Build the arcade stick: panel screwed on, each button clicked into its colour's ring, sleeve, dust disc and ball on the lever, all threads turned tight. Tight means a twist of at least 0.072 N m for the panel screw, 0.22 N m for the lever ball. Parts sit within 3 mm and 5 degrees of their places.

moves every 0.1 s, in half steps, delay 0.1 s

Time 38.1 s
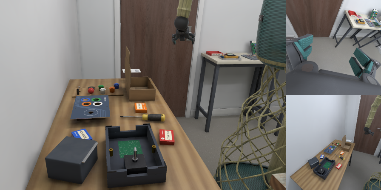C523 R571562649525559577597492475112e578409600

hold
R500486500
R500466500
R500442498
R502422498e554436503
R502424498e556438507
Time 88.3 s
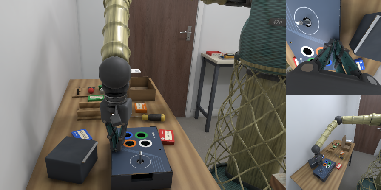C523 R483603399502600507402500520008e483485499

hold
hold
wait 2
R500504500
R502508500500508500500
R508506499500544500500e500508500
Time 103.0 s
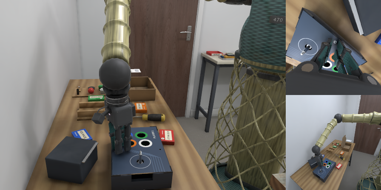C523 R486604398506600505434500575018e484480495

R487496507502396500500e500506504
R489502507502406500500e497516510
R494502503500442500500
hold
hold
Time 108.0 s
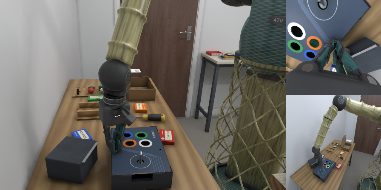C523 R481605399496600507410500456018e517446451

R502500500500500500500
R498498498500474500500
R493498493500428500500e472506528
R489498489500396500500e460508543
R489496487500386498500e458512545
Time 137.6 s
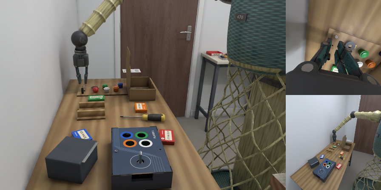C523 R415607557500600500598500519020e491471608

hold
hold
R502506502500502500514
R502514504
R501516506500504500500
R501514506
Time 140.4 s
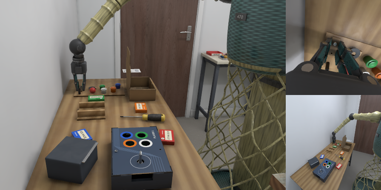C523 R411618556501600500599499515022e487480601

R481498488e493508485
R487498491502500500510e493506485
R494498496500500502508
hold
hold
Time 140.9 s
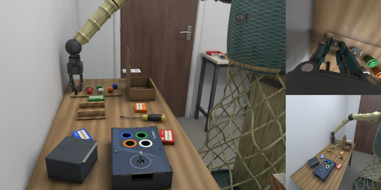C523 R407618554500600500599500515030e486481599

R500492500
R500484500
R502480500496500500500
R502482502488500497500
R500486502488500497500
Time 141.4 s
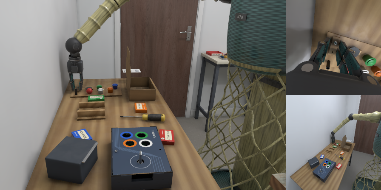C523 R408615554500600497599500515030e488480602

R500494500492500499500
hold
R502498498500500500500
R502498498500500500489
hold
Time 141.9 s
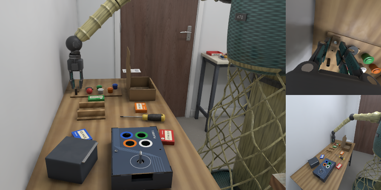C523 R407614554501600492599500515030e489480604

R500500500
hold
hold
hold
hold
R502504496
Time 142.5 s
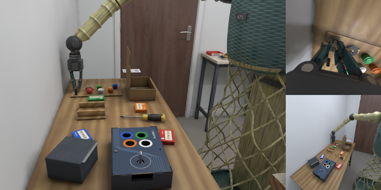C523 R407614554501600492599500515019e489480604

R503510492
R503512494
R502512498
hold
hold
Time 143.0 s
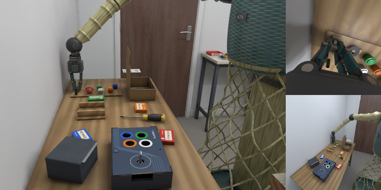C523 R408616553501600492599500515019e488481602

hold
R502498500
R502492502500500500500
hold
R500494500
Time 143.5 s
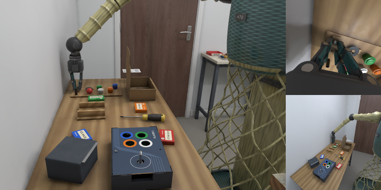C523 R408615554501600493599500515019e488481603

R502496498500500500481
hold
hold
hold
hold
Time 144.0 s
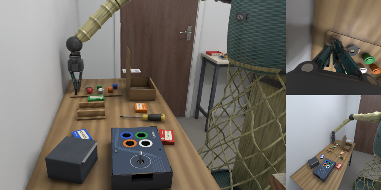C523 R408615554501600493599500515008e488480603

hold
R502480496
R507460491500496500500e507476513
R525458466500482500500e507470511
R545470440502466500500e502474500
R557474421504458502500
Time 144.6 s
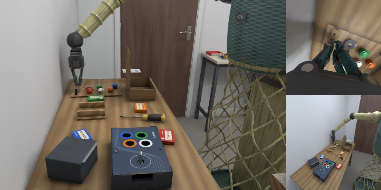C523 R413608547501600493596501528008e489475605

R562476413502454502500
R564474413502452500500
R566476413502452500500e492476475
R564476413502452500500e492480475
R563476415500452500500e490480471
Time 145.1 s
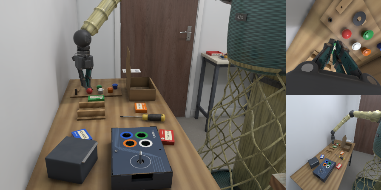C523 R430602524502600496575501567008e487467598

R562474413500452502500e489476465
R564478413502454502500e487480459
R564478413502454500500e486478451
R564478411502452500500e486482449
R564482411502452500500e486486449
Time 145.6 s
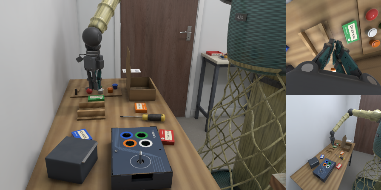C523 R448595501501600498538501592008e484460586

R566488413502452500500e485490441
R564492413500454500500e486490435
R566496411500454498500e486494431
R566496411502452498500e486498427
R566498411502452500500e488500425
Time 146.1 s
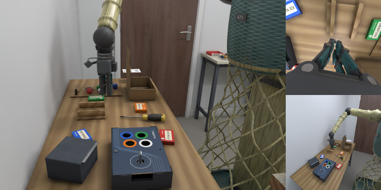C523 R465593477502600501494499600008e480458568

R564500411502454500500e491500423
R564500411502452498500e493502421
R564498411500452498500e495504417
R566500413500454498500e497508415
R566500411502454498500e499512414
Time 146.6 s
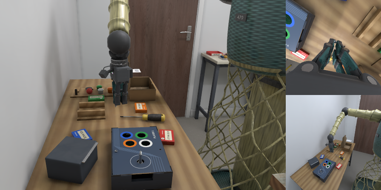C523 R483593454502600503452498588008e479459545

R564500411502452498500e504512412
R564500411500452498500e507510414
R566500413500454498500e511510413
R566498413500454498500e513516413
R564498411502452498500e515520415
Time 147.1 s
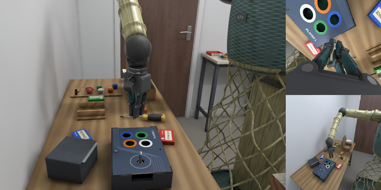C523 R501593430501600505419498558008e482462521

R564500411502452496500e519518413
R564502413500454496500e524520412
R559504419500458498500e523524424
R550512432500462498500
R534526455500474498500
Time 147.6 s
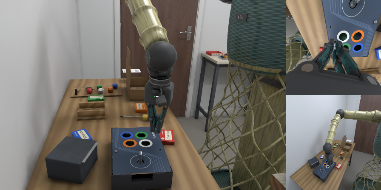C523 R517594408501600508402500520008e488469499

R518536477500488500500
R505526492
hold
hold
hold
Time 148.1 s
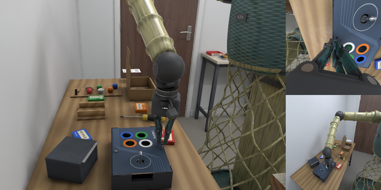C523 R520599405501600508401500515008e489472494

hold
R500500500500498500500e498506504
R502500500e490526517
Re486544527
Re485550529
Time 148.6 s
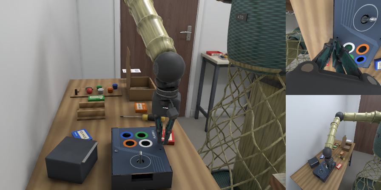C523 R520599405501600508401500514008e488477497

hold
Re497514506
hold
hold
hold
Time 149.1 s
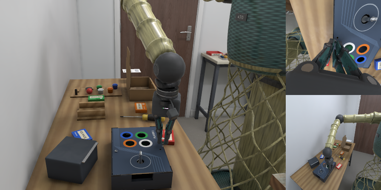C523 R520599405501600508401500514008e487481500

R500500500
hold
R496502498500490500500
R490504495500478500500
R489504493500472500500e500508496
R491506493500472500500
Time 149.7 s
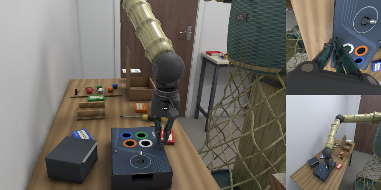C523 R518600405500600508400500504008e487482499

R494508497500482500500
R498510500
R500512500
R502512500
hold
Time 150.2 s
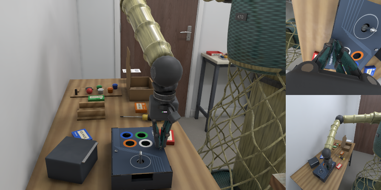C523 R517602404500600507400500493008e487483499

R500506500
hold
hold
R500496500
R500488500
R500488500
